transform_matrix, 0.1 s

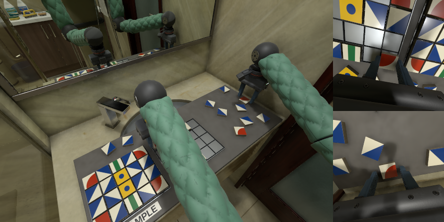R 587 -375 41, 0 0 -100, 100 2 0, 54. L 612 105 44, 0 0 -100, -1 100 0, 39. Camera 316 235 510, 61 -37 -70, -54 -84 -3
right matrix: -0.024 1.000 -0.004 0.587 1.000 0.024 0.001 -0.375 0.001 -0.004 -1.000 0.041; gripper: 0.054
left matrix: -1.000 -0.006 -0.004 0.612 -0.006 1.000 0.002 0.105 0.004 0.002 -1.000 0.044; gripper: 0.039

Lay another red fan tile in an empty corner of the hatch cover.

right matrix: -0.024 1.000 -0.003 0.587 1.000 0.024 0.001 -0.375 0.001 -0.003 -1.000 0.031
left matrix: -1.000 0.000 -0.003 0.612 0.000 1.000 0.002 0.105 0.003 0.002 -1.000 0.037; gripper: 0.035
